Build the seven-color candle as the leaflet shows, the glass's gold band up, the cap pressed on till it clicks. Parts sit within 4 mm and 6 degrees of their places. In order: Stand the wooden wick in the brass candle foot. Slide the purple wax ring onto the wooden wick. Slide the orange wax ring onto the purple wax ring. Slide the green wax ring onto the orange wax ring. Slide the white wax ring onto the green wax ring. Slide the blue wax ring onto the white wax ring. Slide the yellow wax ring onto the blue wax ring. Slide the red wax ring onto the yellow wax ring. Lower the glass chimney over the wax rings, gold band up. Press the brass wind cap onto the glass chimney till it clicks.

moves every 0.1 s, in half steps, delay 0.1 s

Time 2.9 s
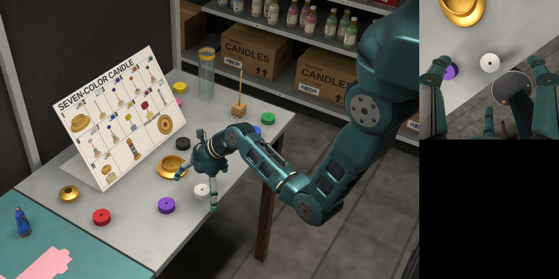C540 R501759510492599513597511478148t500416653i573542653m427542653e565711448

hold
B500500497
B500500489
B500500477
B500500465
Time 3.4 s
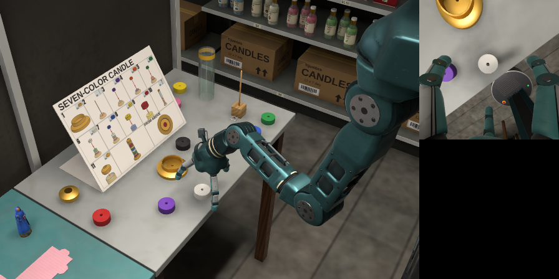C540 R502759511492599514597511476148t500416653i573542653m427542653e566711449

R502500502 B500500455
B500500445
R502500502 B500500437
B500500430
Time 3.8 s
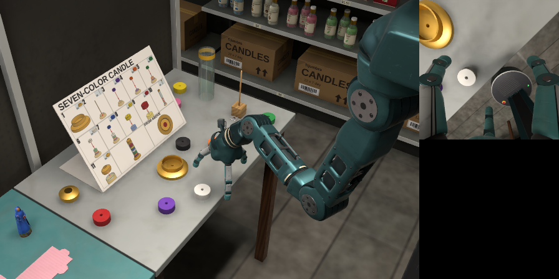C540 R516759524494599514592511463148t500416653i573542653m427542653e569711452

B500500426
B500500422
B500500420
B500500418
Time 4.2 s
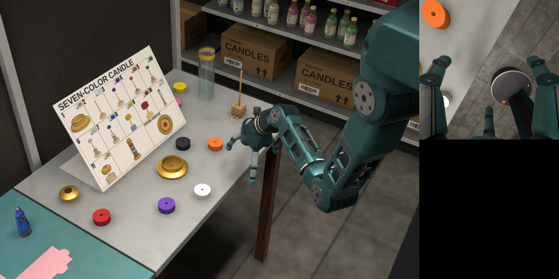C540 R540759539497599515582511444148t500416653i573542653m427542653e576711457

B500500420
B500500423
B500500428
B500500434
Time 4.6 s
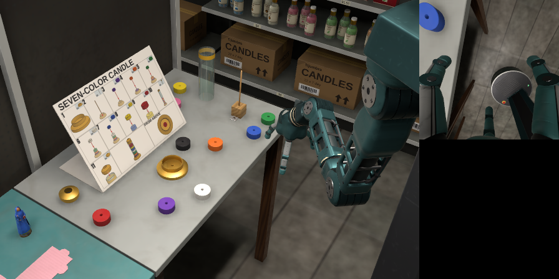C540 R569759549501599515567511426148t500416653i573542653m427542653e585711461

B500500442
B500500451
B500500461
B500500472
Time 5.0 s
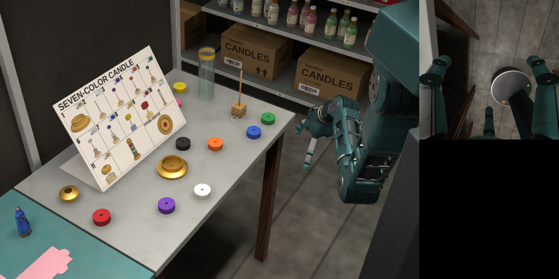C540 R589759552503599515554511416148t500416653i573542653m427542653e592711462

R498500500 B500500483
R496500501 B502500493
B511500499
B526500501
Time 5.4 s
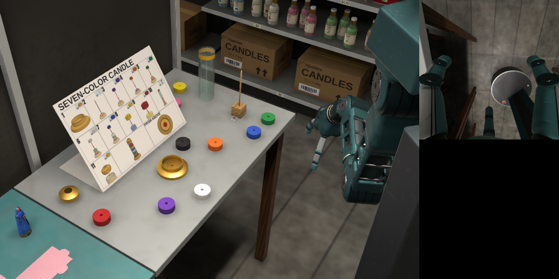C540 R595759552504599515550511414148t500416653i573542653m427542653e594711463

B541500501
B552500500
B557500499
B556500499
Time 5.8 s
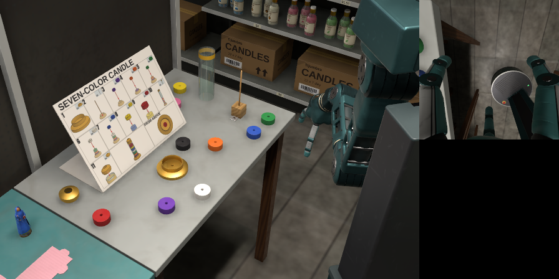C540 R591759570504599515550511414148t500416653i573542653m427542653e591711478

B549500499
B536500499
B520500500
hold
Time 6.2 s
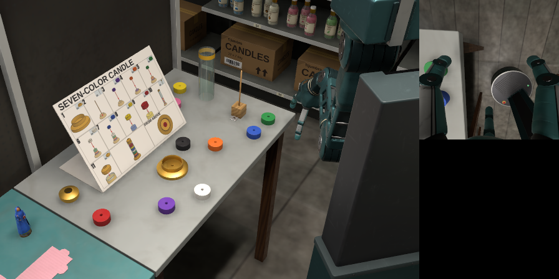C540 R587759589504599514550510414148t500416653i573542653m427542653e586711498

hold
hold
hold
hold
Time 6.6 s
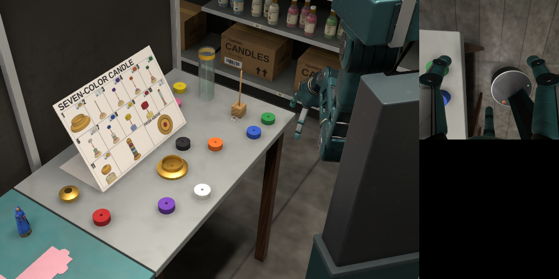C540 R587758588504599515550511414148t500416653i573542653m427542653e586711499

hold
hold
hold
hold
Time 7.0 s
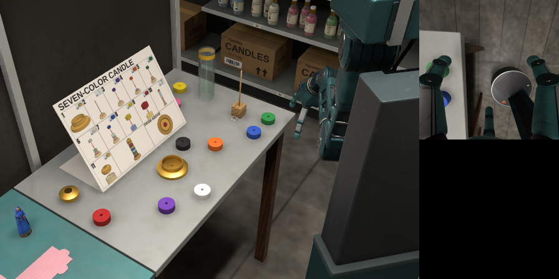C540 R586759589504599515550511414148t500416653i573542653m427542653e586711499

R490490509500496500500t500505500i495497500m505497500
R474482522498492500500t500511500i491495500m509495500
R459470538496488501500t500511500i490494500m510494500
R447460547494486501500t500509500i491495500m509495500
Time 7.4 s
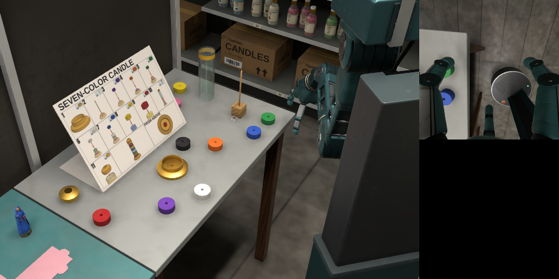C540 R583756591503599514553510416136t500424653i566538653m434538653e586710502

R438452553494484501500t500506500i491495500m509495500
R432448554495482503500t500505500i491495500m509495500
R432444554497480503500t500506500i491495500m509495500
R432442554496480501500t500507500i491495500m509495500
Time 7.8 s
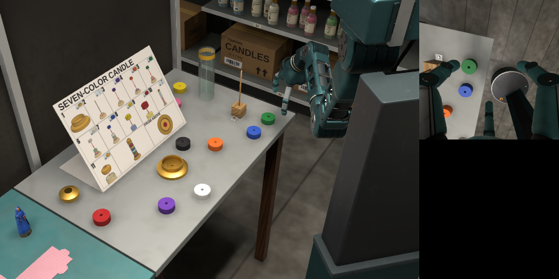C540 R570746602501599511563508423113t500432653i555532653m445532653e583705516

R430442551494480499500t500508500i490494500m510494500
R429442547494480501500t500508500i490494500m510494500
R425442542494480501500t500508500i490494500m510494500
R424442536496480499500t500508500i490494500m510494500
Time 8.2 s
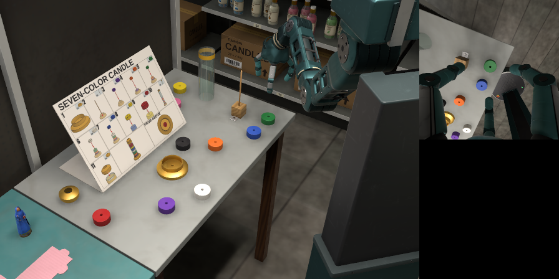C540 R557735612500600507573505431092t500441653i545526653m455526653e577695532

R421444524496480499500t500508500i490494500m510494500
R423452513494480499500t500508500i489494500m511494500
R431466503494482499500t500512500i489494500m511494500
R442478497496486499500t500512500i489493500m511493500
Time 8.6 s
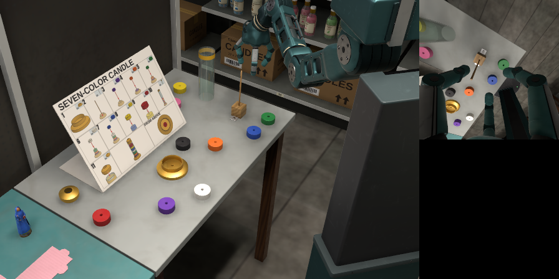C540 R539723617500600502583501444064t500452653i532518653m468518653e569683543

R462496494496490501500t500513500i490494500m510494500
R479510497498494500500t500513499i495497499m505497499
R492510500t500513499i496498499m504498499
Rt500503499i494497498m506497498
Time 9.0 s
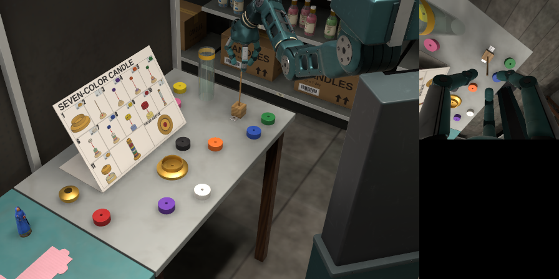C540 R531723616500600500586500450037t500469653i521512653m479512653e565678545

Rt500509496i484491493m516491493
Rt500503500i500500501m500500501
Rt500507498i494497497m506497497
Rt500514495i487492492m513492492
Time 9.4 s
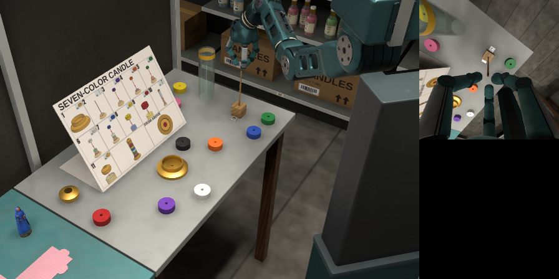C540 R531723617500600500586500449020t500477651i514508650m486508650e564678545

Rt500500502i506503502m494503502
hold
hold
Rt500497501
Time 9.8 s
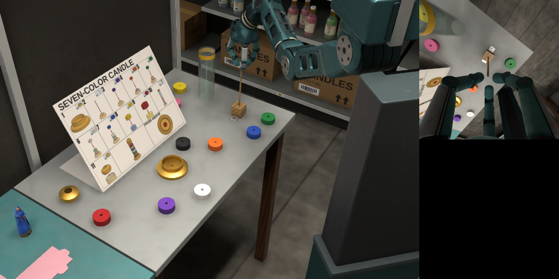C540 R531723617500600500586500449024t500478652i517510651m483510651e564678545

R500504500
R498520500
R496540501t500503500i498499500m502499500
R496560501t500503499i497498499m503498499
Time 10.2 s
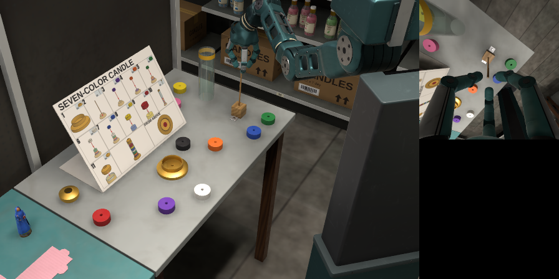C540 R531726617500600500586500449029t500477652i520511652m480511652e564678545

R498572500t500505498i494497497m506497497
R498576500t500504500i497498500m503498500
R500572500t500501500i499499500m501499500
R500556500t500503499i496498499m504498499
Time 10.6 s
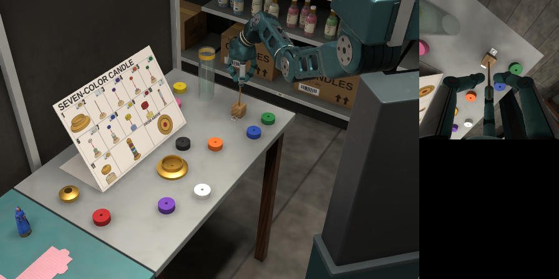C540 R531741617500600500586499449019t500482652i516509651m484509651e564679545

R500536500t500501501i499499501m501499501
R500516502t500502500i498499500m502499500
R500506500t500499501i501501501m499501501
Rt500501499i498499499m502499499
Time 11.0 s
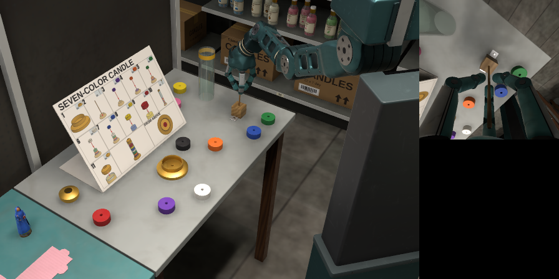C540 R531747617500600500586500450016t500484652i514508652m486508652e564678546

Rt500501501i499499501m501499501
Rt500504501i497498501m503498501
hold
Rt500505500i496498500m504498500
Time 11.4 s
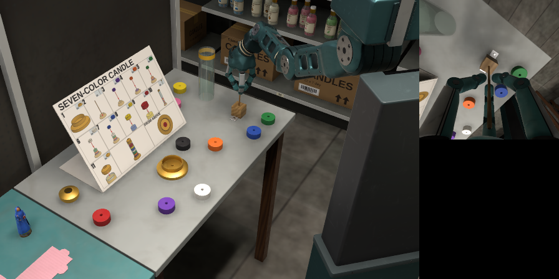C540 R531747617500600500586500449012t500486653i512507653m488507653e564678545

Rt500506500i495497500m505497500
Rt500506500i495497500m505497500
Rt500505500i495497500m505497500
Rt500502498i497498498m502499498
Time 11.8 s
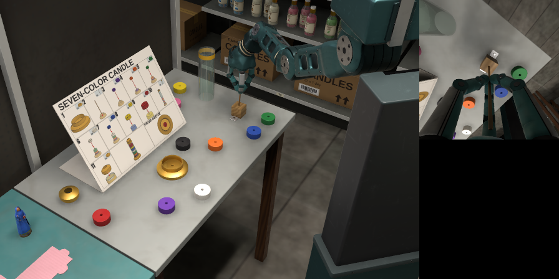C540 R531747617500600500586500449003t500491653i509505653m492505653e564678545

Rt500505496i493496495m507496495
Rt500506496i492495494m508496494
Ri493496496m507496496
hold
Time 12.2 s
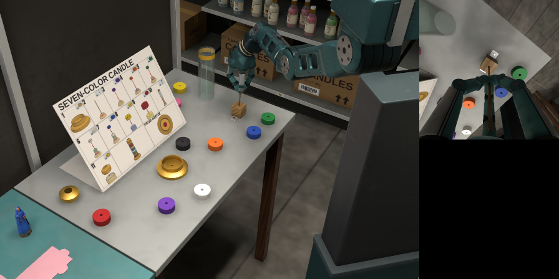C540 R531748617500600500586500449001t500492652i508504652m493504652e564678545

hold
Ri493496496
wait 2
R500482500
R500460500
R500440500
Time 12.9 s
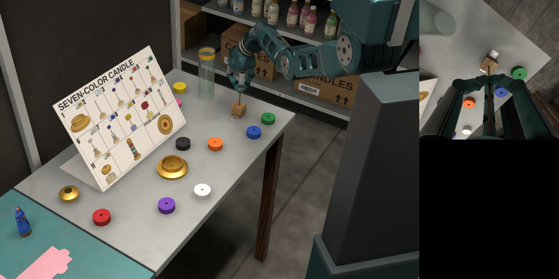C540 R531746617500600500586500449001t500492652i508504652m492504652e564678545

R500430498500498500500
R492436492498496500500
R481450480498492500500
R460470458498482500500
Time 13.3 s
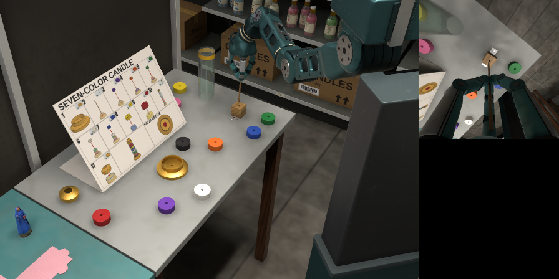C540 R530734617500600501587500450001t500492652i508504652m492504652e564679544

R441486438498474500500
R430494426498468498500
R426498420500466498500
R428502416500466500500
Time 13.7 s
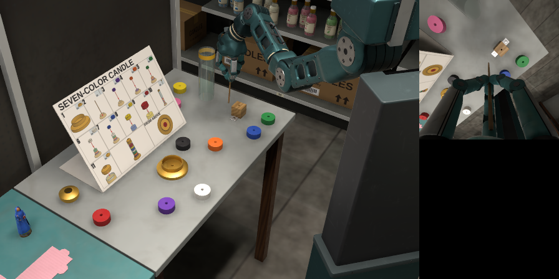C540 R519729605500600499594500466001t500492652i508504652m492504652e560684539

R430504416498468500500
R430504416498468500500
R431504413498468500500
R433504413498468500500
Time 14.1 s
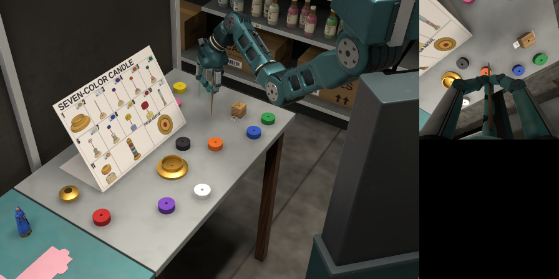C540 R504729587500600500599500490001t500492652i508504652m492504652e553689530

R433504413498468500500
R434504410500466500500
R438504409500468500500
R443510410498468500500
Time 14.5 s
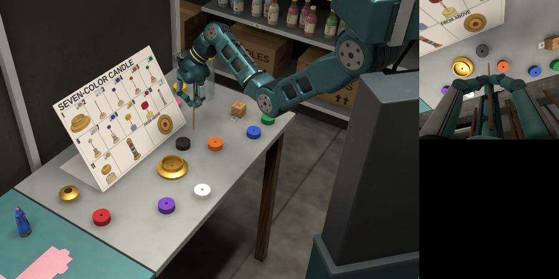C540 R489730568501600500599499514001t500492652i508504652m492504652e547692522

R446516416498470502500
R455524426500476502500
R464528441500482502500
R476526458500486500500
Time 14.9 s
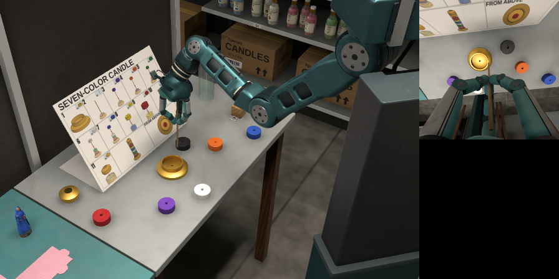C540 R478733551500600500594500534001t500492652i508504652m492504652e542694515

R486522476498492500500
R496514491
R500504498
hold
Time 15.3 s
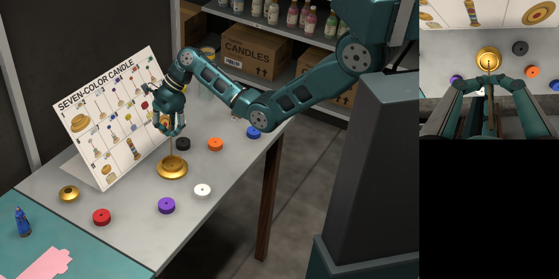C540 R474738544500600500591500541001t500492652i508504652m492504652e541694512

hold
hold
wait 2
R503512497502500500500
R505524495502500498500
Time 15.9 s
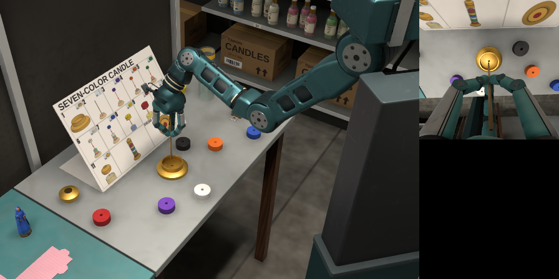C540 R474738544500600499591500541001t500492652i508504652m492504652e541694512

R506528492501500496500
R505524493502500498500
R503516493
R500506498502500500500
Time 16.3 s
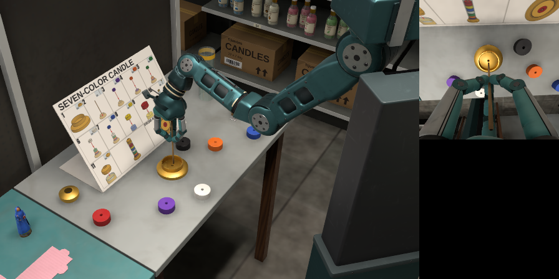C540 R476743543502600500591498540001t500492652i508504652m492504652e542696510

hold
Ri493495496
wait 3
R497500503
R495502505
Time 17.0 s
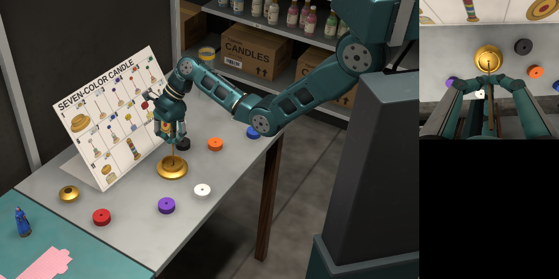C540 R476744543502600501591497540001t500492652i508504652m492504652e542696510

R495504505
R497504503
R498508500
R500510500t500505498i493495496
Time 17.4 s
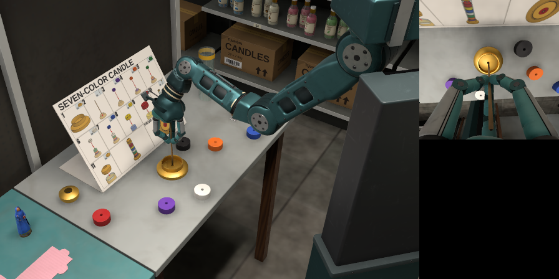C540 R474744544502600501591497540001t500492652i508504652m492504652e541695511

R502508500i493495496
Ri493495496
Ri493495495
hold
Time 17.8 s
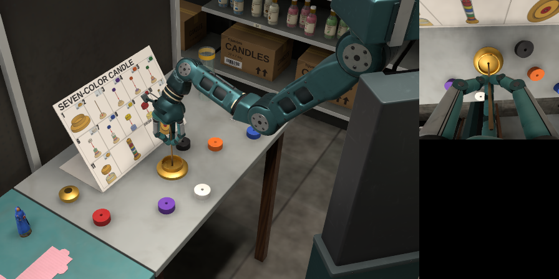C540 R475746544502600501591498540001t500492653i508504652m492504652e542695511

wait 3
R500504500t500512494i485490490m514491491
R500508500t500521487i475484480m525485481
R500510500t500527481i468480470m532481471
R500510500t500520487i475484479m525485480
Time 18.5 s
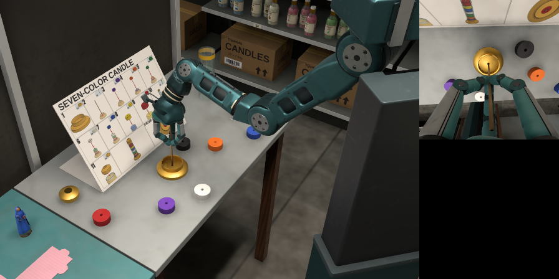C540 R475747544502600501591498540000t500493652i507504652m493504652e542695510

Rt500506497i491494495m509495495
R500502500t500498501i501500500m499500500
Rt500498500i501501500m499501500
Rt500498500i502501500m498501500
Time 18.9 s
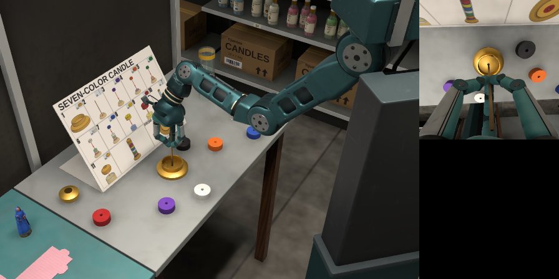C540 R475748544502600501591497541000t500493652i508504652m493504652e542695510

Rt500498500i502501500m498501500
Rt500493500i505503500m495503500
Rt500490500i508505500m492505500
Ri507504500
hold
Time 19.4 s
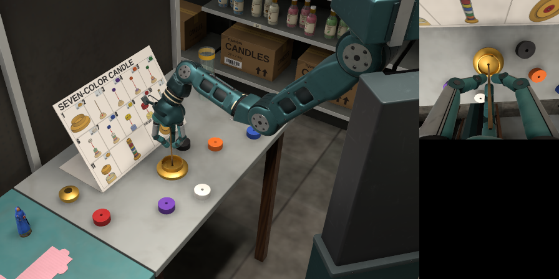C540 R474748544502600501591497540010t500487652i512507652m489507652e542695510

hold
hold
hold
hold
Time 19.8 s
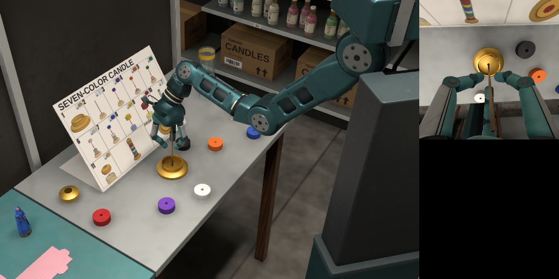C540 R475748544502600501591497540024t500480652i518510652m483510652e542695510

hold
hold
hold
R500482500t500494500i505503500m495503500
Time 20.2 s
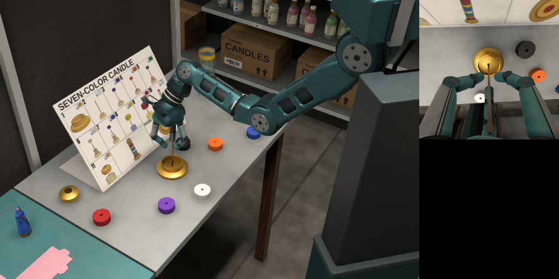C540 R474748544502600501591497540024t500480652i518510652m483510652e542695510

R500460500t500489500i510506500m490506500
R500436500t500484500i514508500m486508500
R500420500t500483500i515509500m484509500
R500418500t500486500i513507500m487507500
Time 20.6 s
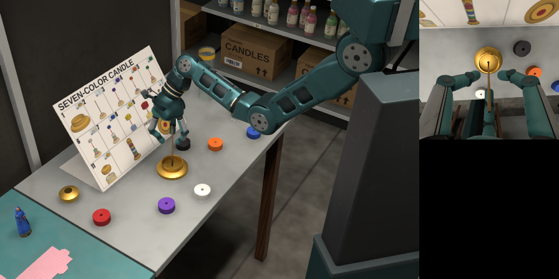C540 R474740544502600501591498540043t500470653i526515652m474515652e541695511

R500428498
R499448494504496499500
R496464491508490500500
R492478483515484501500
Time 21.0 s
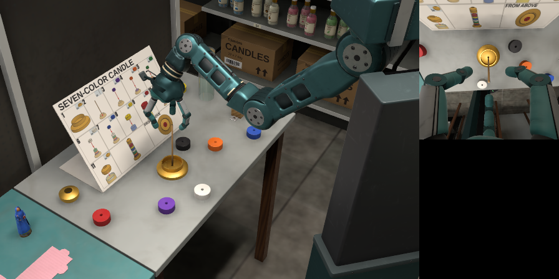C540 R474727544502600502591498541070t500456653i538522652m462522653e538692512

R487488478521480503500
R488498474526476504500
R487502470526474506500
R489508470524474507500
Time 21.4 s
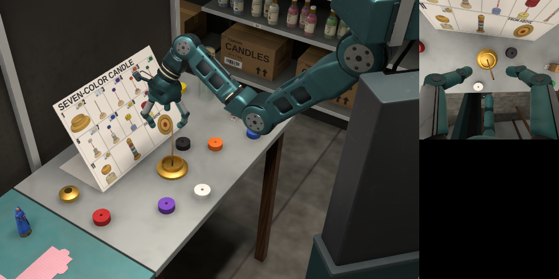C540 R472722540498599517585492553072t500456653i538522652m462522652e538694508

R489512470524474507500
R492520467523472509500
R494526464521470510500
R497536462519470510500
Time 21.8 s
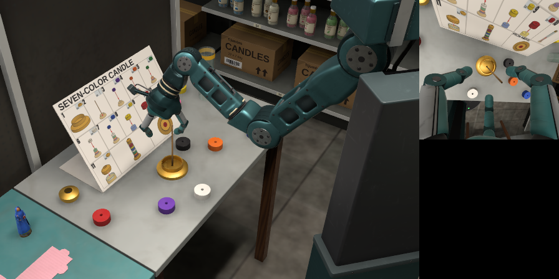C540 R469725533488594533573486567072t500456653i538522652m462522652e541699500

R501544459517470512500
R504552454515468513500
R503558452513468511500
R505564448513468511500
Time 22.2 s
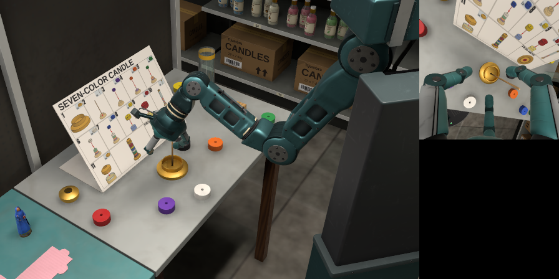C540 R469734525472587540558482579072t500456653i538522652m462522652e551706492

R506566445511468512500
R509568442509466512500
R510570444507468511500
R510564453507472511500
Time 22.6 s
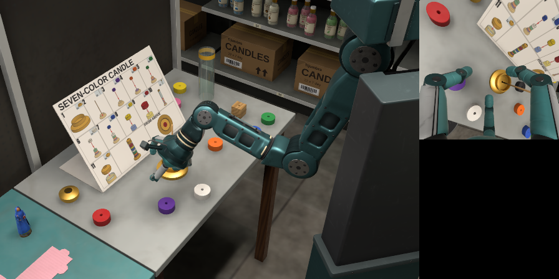C540 R469745515458582539542479588072t500456653i538522652m462522652e563711486

R508556461504478509500
R504544474501486506500
R503532487500492502500
R501518496
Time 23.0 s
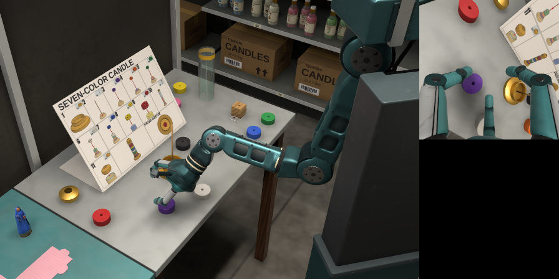C540 R471758505445577534526478594072t500456653i538522652m462522652e570712483

hold
hold
hold
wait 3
R500514500500502502500t500501500i499499500m501500500
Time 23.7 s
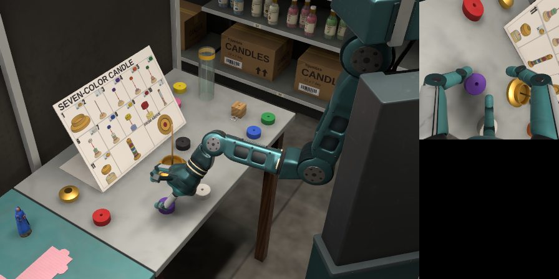C540 R471761504444576532524478594072t500456653i538522652m462522652e570712483

R500528500
R502534500
R500526500t500503500i498499500m502499500
R500516500t500505500i496498500m504497500
